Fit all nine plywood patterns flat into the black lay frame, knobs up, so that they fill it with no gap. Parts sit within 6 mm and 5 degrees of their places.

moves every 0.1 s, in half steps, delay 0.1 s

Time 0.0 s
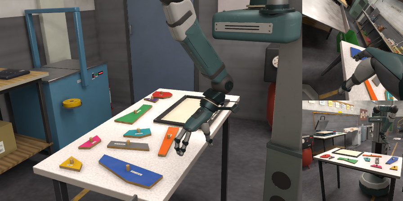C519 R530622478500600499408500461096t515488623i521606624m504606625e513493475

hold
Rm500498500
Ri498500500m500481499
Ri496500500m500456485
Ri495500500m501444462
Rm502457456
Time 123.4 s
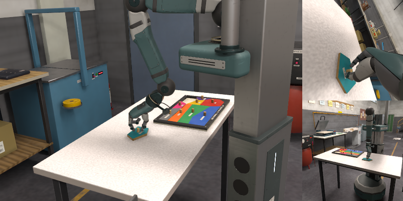C519 R476635554490597524401491495010t516529625i516565625m507543574e485501553

R503500507470538508500
R500500508472538508500
R500500508471536510500
R503500507471536510500
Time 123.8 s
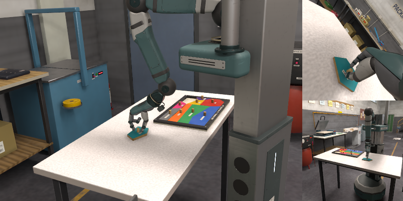C519 R476635555488599505404487525010t516529625i516565625m507543574e486502556

R503502507469536510500
R503500507469536510500
R503500507469536510500
R505502507471536510500
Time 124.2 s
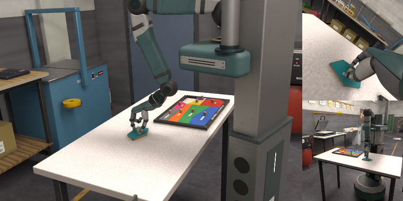C519 R476635556480597487415490552010t516529625i516565625m507543574e486504559

R505502507471536510500
R505502507469536512500
R503502507469536512500
R503504505473532511500
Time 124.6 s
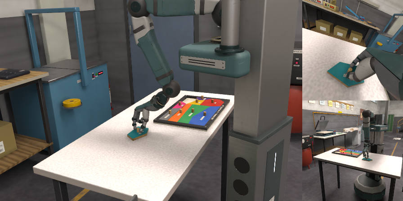C519 R477635556467590473433498574010t516529625i516565625m507543574e487507562

R504504503478526508500
R504502503482520506500
R502500502489512504500
R502500502495506503500
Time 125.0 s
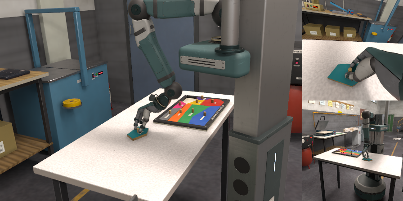C519 R477636556458585467445506583010t516529625i516565625m507543574e487509562

hold
hold
hold
Rt500506499i500497500
hold
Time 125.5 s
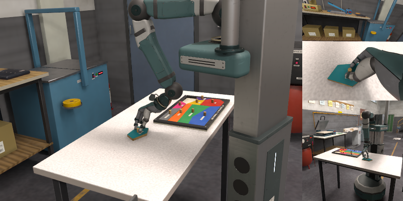C519 R477636557457584467446506584009t516529625i516565625m507543574e487510563

hold
Rt500504500i500496500
hold
Rt499498500i500496500
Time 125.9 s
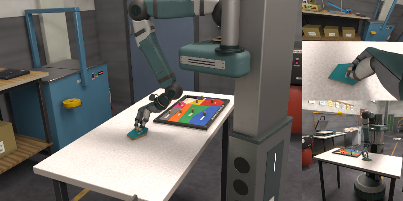C519 R477636557457584467446506584002t516535624i516561625m507543574e487510563

Rt500501499i500499499
Rt500505498i501495498m500500498
Rt501509498i501495498m500500497
hold
R500500500t500506499m500500497
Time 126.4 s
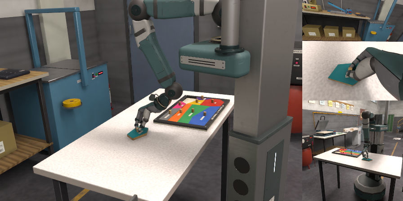C519 R477636557457584467446506584001t516536624i516560625m507543572e487510563

Rm500500497
Ri501494498m500500497
Rt501506498m500500497
hold
R500500500500498498500m500500497
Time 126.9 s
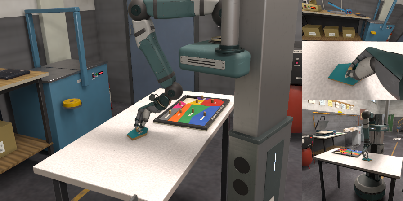C519 R477636557457584467446506584001t516536624i516560625m507544568e487510563

R500498500503496496500
R498496500509488494500m500500497
R496496499516480491500
R494496499521472486500
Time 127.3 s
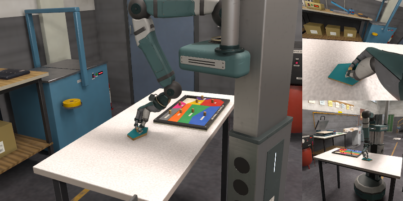C519 R477635557464588469439503579001t516536624i516560625m507544564e487507562

R495496497525466481500m500501498
R495496497525462479500
R495496497525462479500
R495496497525460481500
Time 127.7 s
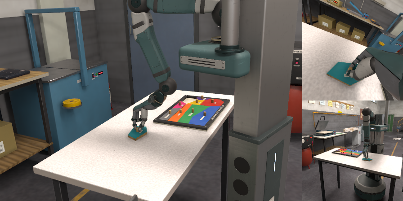C519 R476635556484596479421500561001t516536624i516560625m507545563e487500560

R495498495526458483500
R497498495526458485500
R497498495527458487500
R497498495526458491500
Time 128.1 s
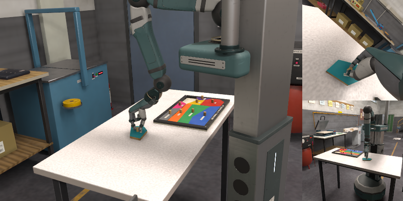C519 R476635556499600496406500534001t516536624i516560625m507545563e487496558

R499500494528458494500
R499500494528458496500
R502500492529458496500
R501500494529458498500
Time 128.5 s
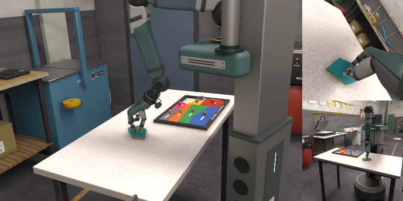C519 R476635556500599517400500503001t516536624i516560625m507545563e487496555

R501502494530460502500
R503502495530464504500
R503502495525468505500
R503502496520476504500
